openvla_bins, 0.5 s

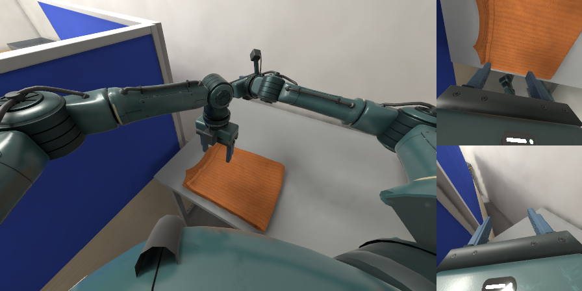R 54 -236 601, -42 -40 81, 87 -43 24, 76. L -4 23 509, 0 69 72, 86 37 -35, 75. Base. Head -15 46. Camera 565, 0 -70 -72

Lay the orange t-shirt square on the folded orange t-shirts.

152 183 175 1 174 201 176 128 128 128 128 128 128 174 128 128 128 128 128
